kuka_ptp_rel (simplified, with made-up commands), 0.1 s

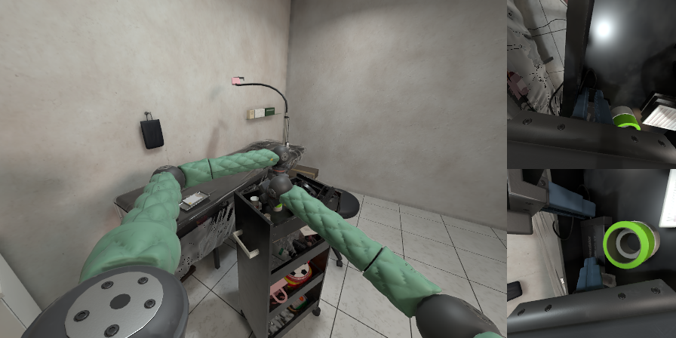R joints 69 -19 -76 75 -132 58 95, 643 606 834, 26 69 -67, 6 -71 -70, 0. L joints 73 71 -70 92 -94 101 11, 737 617 821, -12 1 -99, -16 -99 0, 13. Torso joints 499. Camera 121 77 1295, 61 70 -38, 75 -66 0

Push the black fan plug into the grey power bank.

R: PTP_REL {A1 0.07, A2 0.15, A3 0.34, A4 0.60, A5 0.06, A6 0.11, A7 0.21}
L: PTP_REL {A1 0.11, A2 -0.29, A3 0.05, A4 -0.27, A5 -0.09, A6 0.16, A7 0.00}
L: GRIP(0.5)
